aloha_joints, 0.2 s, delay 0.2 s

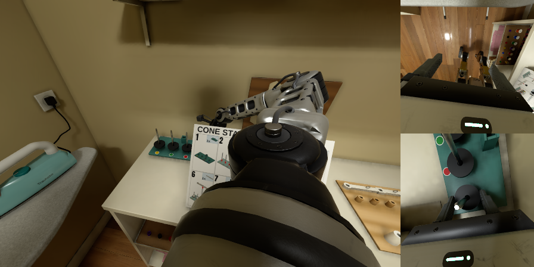R joints 79 105 -114 87 -61 36 -50, 293 -595 50, 42 10 -90, 23 -97 0, 57. L joints 134 42 -115 122 121 -81 69, 339 148 309, 0 0 -100, 0 -100 0, 110. Torso joints 465. Base. Head -66 35. Camera 76 -80 535, 33 -74 -58, -91 -41 0
[2.343, 0.740, -2.005, 2.121, 2.108, -1.407, 1.212, 1.00, 1.372, 1.829, -1.993, 1.521, -1.064, 0.626, -0.878, 0.52, 0.465, 0.000, 0.000, 0.000, -1.148, 0.619]

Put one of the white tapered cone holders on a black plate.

[2.343, 0.740, -2.005, 2.122, 2.108, -1.407, 1.212, 1.00, 1.368, 1.838, -1.976, 1.528, -1.075, 0.637, -0.867, 0.65, 0.465, 0.000, 0.000, 0.000, -1.146, 0.619]
